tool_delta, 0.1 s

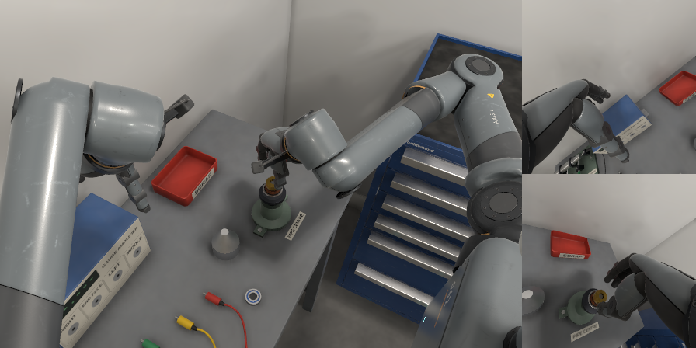R 34 631 530, -1 100 0, -33 0 94, 41, tips 17 18 124, 26 75 125, 6 76 125, -13 40 66. L -213 485 377, 0 100 0, 85 0 -53, 96, tips 17 13 122, 29 -106 123, 6 -107 125, -18 -107 121. Base. Camera 1633, 1 77 64, 100 -1 0

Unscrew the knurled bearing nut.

R498500509500500502499t500500500i500500500m500500500r500500500 L500500500 B500500500
